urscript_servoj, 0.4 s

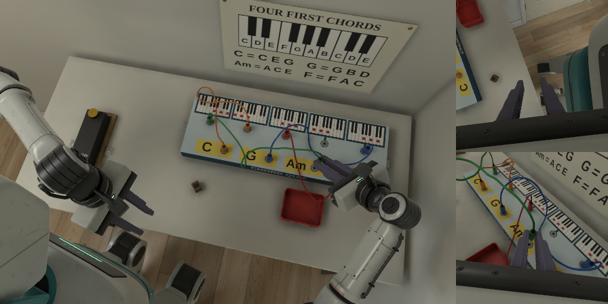R joints 47 49 -15 68 89 -89 121, 590 -366 110, 37 62 -69, 86 -52 0, 14. L joints 103 15 -71 121 -70 85 22, 251 -52 222, -4 -30 -95, -100 -3 6, 36. Torso joints 256. Base. Camera 246 -295 994, 28 18 -94, 45 -89 -3
servoj([0.8181, 0.8553, -0.2572, 1.1875, 1.5494, -1.5590, 2.1151]) # right
rq_move(228) # right
servoj([1.8009, 0.2687, -1.2323, 2.1052, -1.2285, 1.4886, 0.3850]) # left
rq_move(183) # left
set_torso([0.256])
set_base([0.000, 0.000, 0.0000])

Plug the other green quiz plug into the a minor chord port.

servoj([0.8386, 0.8492, -0.2739, 1.1752, 1.5357, -1.5733, 2.1202]) # right
rq_move(255) # right
set_base([0.000, 0.000, -0.0003])
